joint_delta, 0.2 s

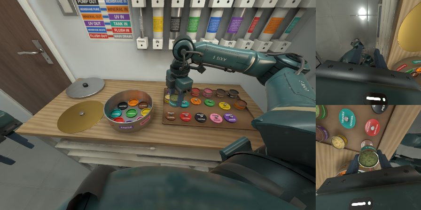R joints 91 63 -80 120 -84 100 -32, 383 -260 945, -1 -1 -100, -100 1 1, 50. L joints 130 60 -125 120 -73 82 -82, 383 265 950, -1 0 -100, 71 -70 0, 36. Torso joints 321. Base. Head -26 44. Camera 103 -36 1252, 64 -31 -70, -44 -90 0

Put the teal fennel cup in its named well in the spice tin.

R498399498447490495587491 L500500500500500500499500 B500500500
